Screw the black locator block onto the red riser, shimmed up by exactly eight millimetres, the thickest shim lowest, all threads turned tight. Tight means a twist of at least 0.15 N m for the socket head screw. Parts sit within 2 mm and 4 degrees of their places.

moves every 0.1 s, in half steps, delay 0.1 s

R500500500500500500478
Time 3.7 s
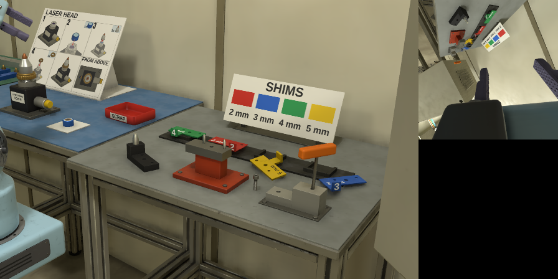C521 R398557560580553528484473595072e385498476

R510500501
R525502500504502501500
R547506500512508508500
R568508501519516517500
R578510500531526526500
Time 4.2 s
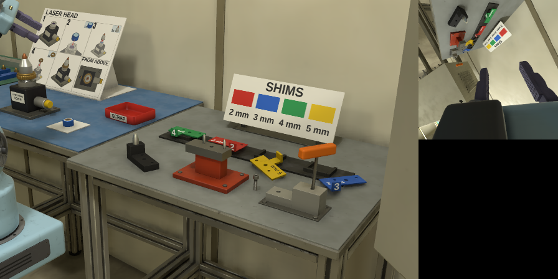C521 R408558561578556528492465593050e385498473

R580512496541536534500
R573514492545542539500
R567514490547548542500
R562512488547552542500
R559514489545554541500
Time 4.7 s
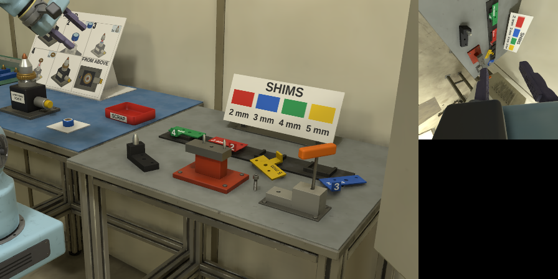C521 R426562559566571525540439569050e386499469

R558514486541556540500
R556514486537560539500
R553514483535562540500
R553516481533562539500
R554514479530564536500
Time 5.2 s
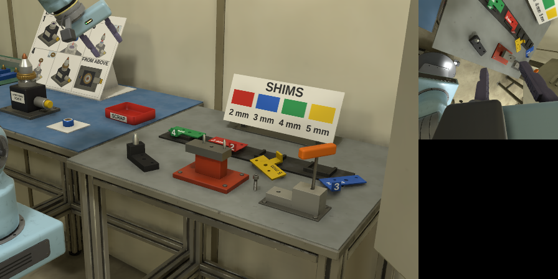C521 R443566554547586520588452502050e387498472

R557516478527566537500
R561518473523564536500
R564520468518564534500
R566520464513558528500
R566520462511546523500
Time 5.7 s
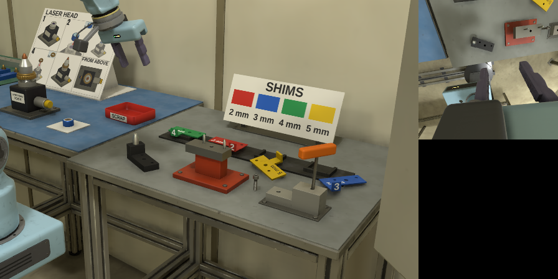C521 R458571547529594516582483445050e390497480

R558518463507530515500
R543514473502514507500
R523506483
R509502493500502500500
hold
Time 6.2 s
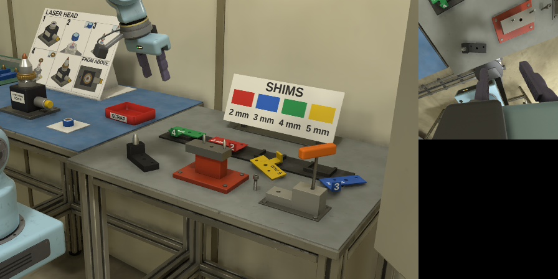C521 R470574540523596514571493430050e394497490

hold
R500500500
B500495500
B500483500
B501470500
B501465500
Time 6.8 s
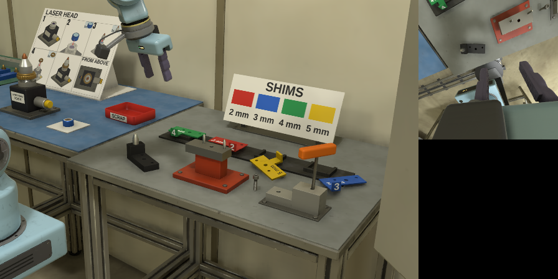C521 R472574538523596514571493429050e396497488

B500471500
B500485500
hold
hold
hold
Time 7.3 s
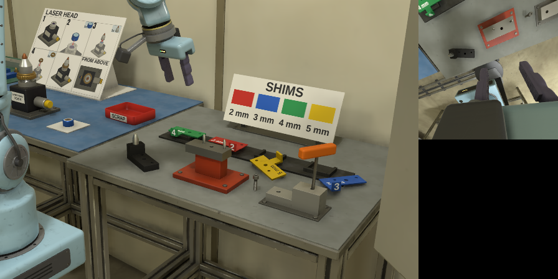C521 R482574531523596514571494430050e406497481

hold
hold
R512508502500500500474
R530518506500496500500
R552528510498488499500
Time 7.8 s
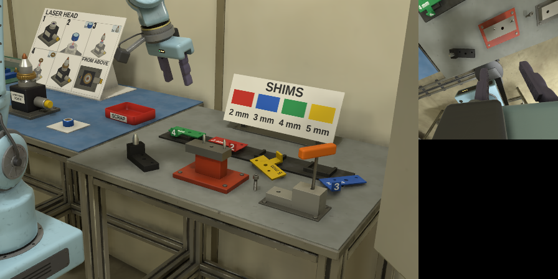C521 R483575532523596514571494430050e406497483

R570538512497480497500
R584546515492468493500
R588548514489456488500
R589546512484448484500
R585544511483446481500
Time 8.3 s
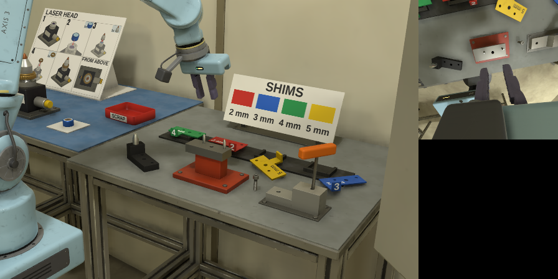C521 R502586536524596515586487450024e420501504

R582542514483444483500
R580542513486444486500
R577544517493442495500
R577544517499442502500
R575544516507446509500
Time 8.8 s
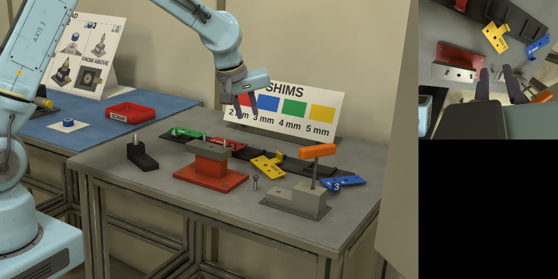C521 R527600540524596517596474508024e446514513

R572546519514452515500
R568550518517462517500
R558548516517474512500
R540538512512484508500
R522530510
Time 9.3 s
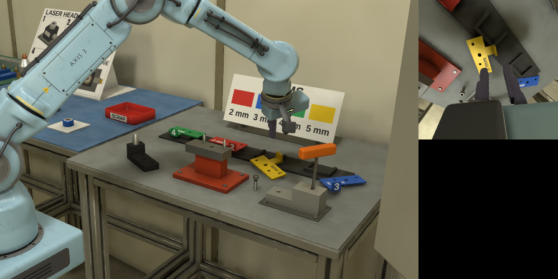C521 R543612544504594533591483539024e469529509

R506516506502498501500
hold
hold
hold
hold
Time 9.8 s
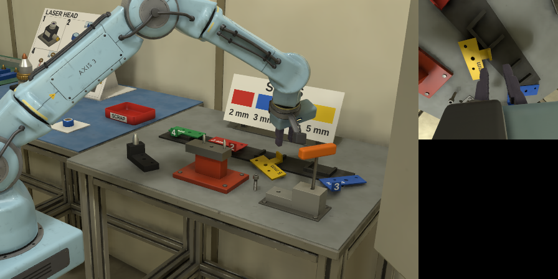C521 R546616546501594535590484541024e473534509

R499512508502500501500
R498524516501500503500
R498534518
R498534516501498503500
R500530513
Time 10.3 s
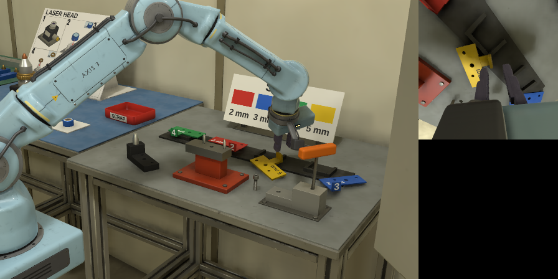C521 R545622549500593535590485541024e475536510

R501526509500500500500
R501520509
R504514508
R502508505
hold
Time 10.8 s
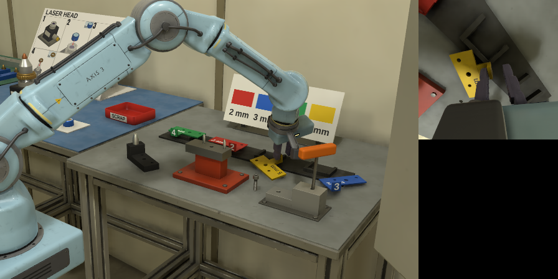C521 R546627551499593536590485542024e477540511

hold
R500500500500500500476
hold
hold
hold
hold
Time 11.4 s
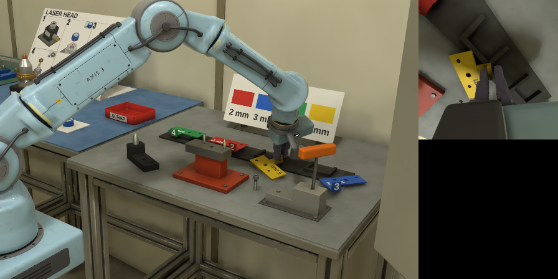C521 R546627551499593536590485542005e477540512

hold
hold
hold
R500486500
R498472499498504499500
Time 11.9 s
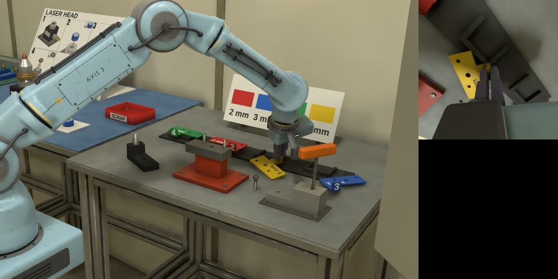C521 R546627551499593536590485542004e477540512

R491456495494516500500
R482448490488532498500
R476450483486552497500
R472458482485570499500e428452547
R471468481490578499500e429462551
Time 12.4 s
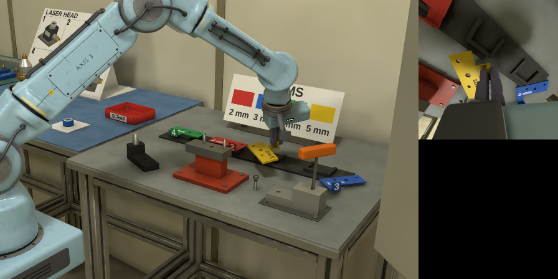C521 R542615548511596526598485513004e463528518

R470472483496580499500e433468544
R471474481506584502500e441476536
R472478484511584506500e448482533
R470480483514584509500
R468480482516586510500
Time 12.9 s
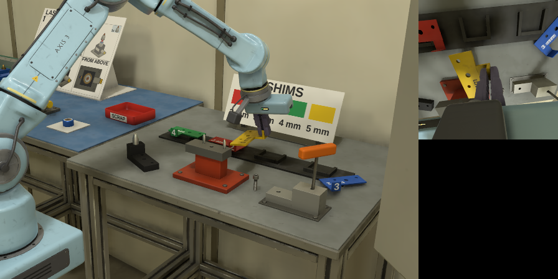C521 R535609544525596514583487446004e450522526

R468484482515584512500
R467484484516582514500
R466484482512582515500e464504536
R464486481508584513500e463510546
R461486480500582511500e459516549
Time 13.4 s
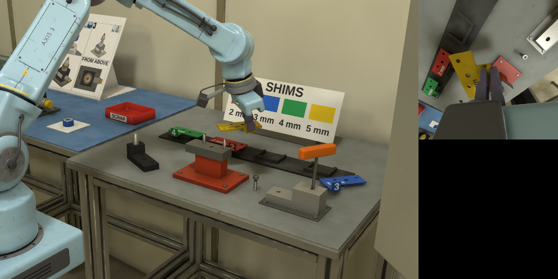C521 R526603539524597507518503402004e439520533

R458486475495580509500e459520551
R454488473492570504500e457522550
R454492473489558500500
R464500477492538499500
R476508485494518500500
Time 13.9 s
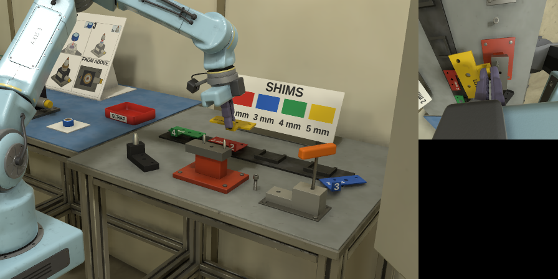C521 R514600532520597488449499414004e426525547

R489508490
R497502497500502500500
hold
hold
R485498495
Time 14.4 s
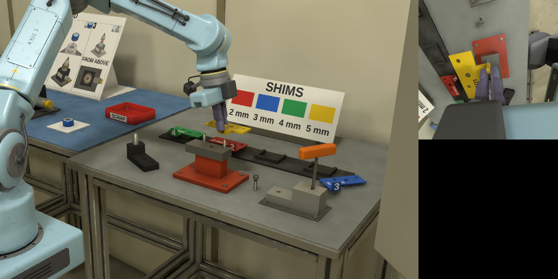C521 R511601530519597484442498419004e424527549

R471500486501500498500
R458502481
R457506478501500496500
R464512483
R475520487
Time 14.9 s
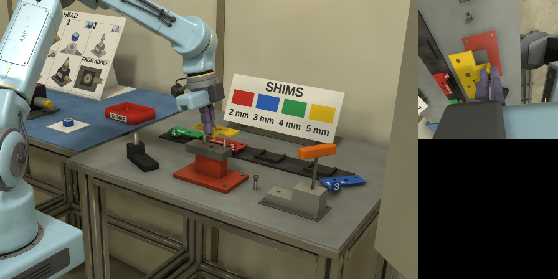C521 R503602526521597485442499418004e417522546

R489526496
R496526499
R500522500
R500516500
R500512500
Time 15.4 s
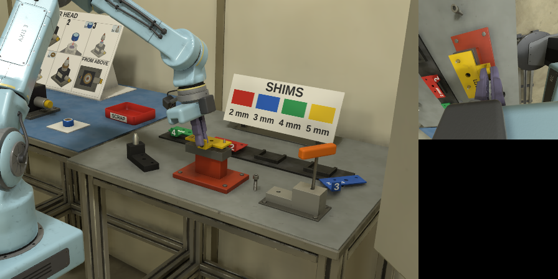C521 R499608524521597485442499418004e417523547

R500510500
hold
hold
R500504500500500500510
R500504500500500500509
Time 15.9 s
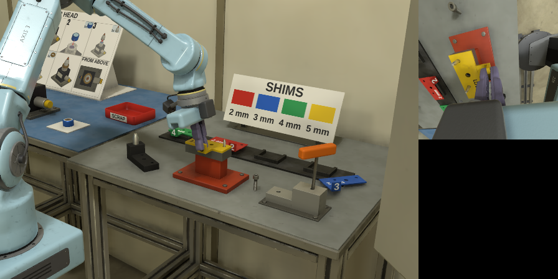C521 R499610524521597485442500418004e418523548

hold
R500500500
R500496500
R499486504
R499474508
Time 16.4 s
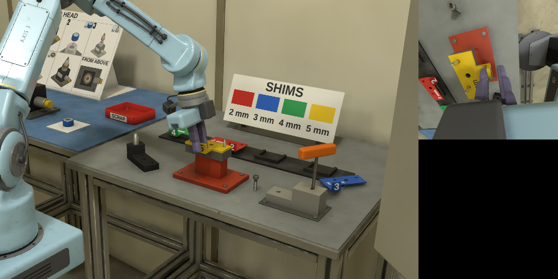C521 R499610524521597485442500418015e417523547

R506462506503502499500
R520460503507506498509
R548472496517520495500e532502492
R575490491527538490500
R587502488534554489500
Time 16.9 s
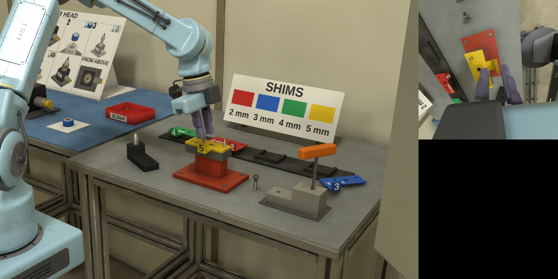C521 R507602525523597491433509426024e423523545

R583506487540564489500
R577510487539570491500
R573512485538576494500
R568512488534578499500
R566512487532580501500
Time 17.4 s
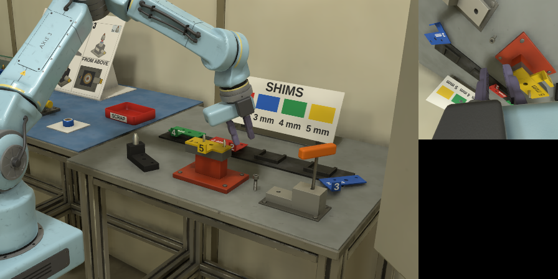C521 R526604522530595506407531480024e438530546

R567514485529580502500e562566518
R567514485526578505500e562570516
R567516485526578505500e561570507
R569516484524578504500e561570500
R572518483525576502500e565570491
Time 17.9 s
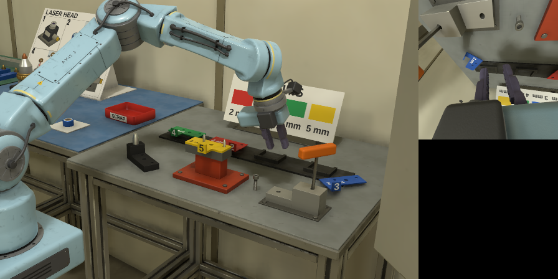C521 R547608518533594507426522564024e459552550

R578522483525572500500e566568481
R581528482523560500500e566566470
R578532483519546500500e562560463
R557530488513528500500e545546469
R536526494507512498500
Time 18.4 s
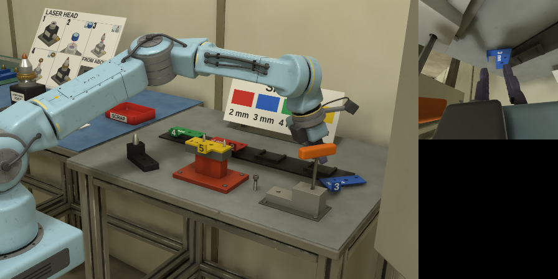C521 R568615514535593506473505596024e475569542

R515516499
R504506499
hold
hold
R503514503500500500500
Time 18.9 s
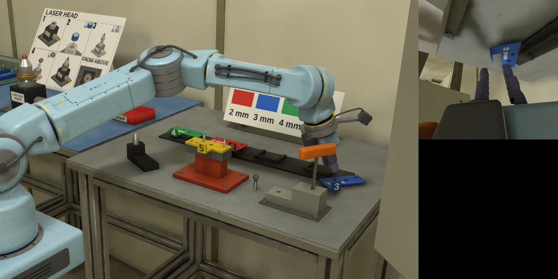C521 R571618513536593506475503597024e477570541

R504526506502500501500
R509534505
R511532504502500501500
R509530503
R508526503
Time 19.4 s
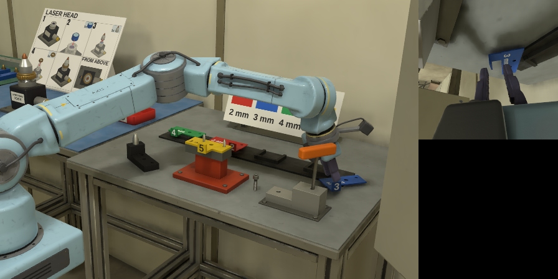C521 R573625514535593508475502597024e479575540

R507518505
R505514504
R503508503
hold
hold
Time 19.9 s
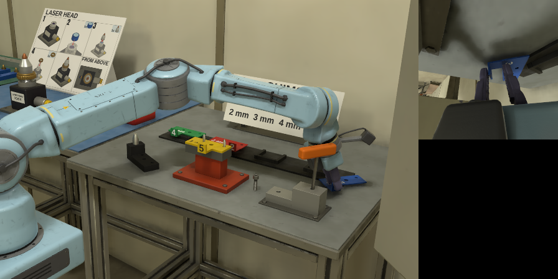C521 R574629515536593508475502597024e480577540

R498500499500500500476
hold
hold
hold
hold
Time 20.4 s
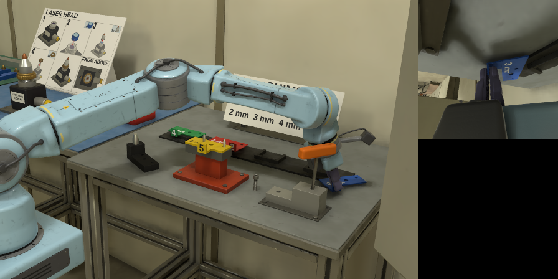C521 R574629515536593508475502597003e480577540

hold
hold
hold
R500486500
R497470501
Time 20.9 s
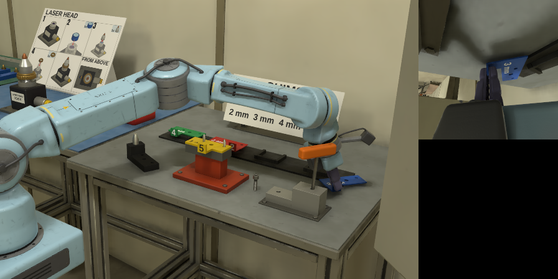C521 R574629515536593508475501597002e480577540

R475454506500504500500
R449444514501508503500e460462537
R421438521503518503500e438456555
R400444524507528505500e420452565
R390452529513534507500e415454561
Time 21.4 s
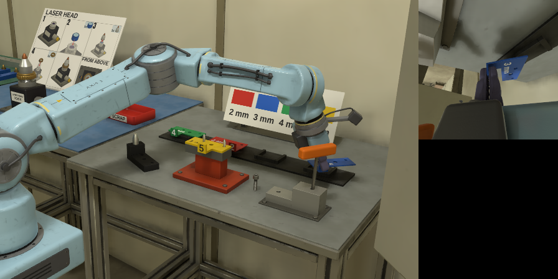C521 R561615518535593506485499599002e466566551

R388458528518538509500e413458554
R391464527520542509500
R391468527518544509500
R389472527509546510500
R388474524497546508500
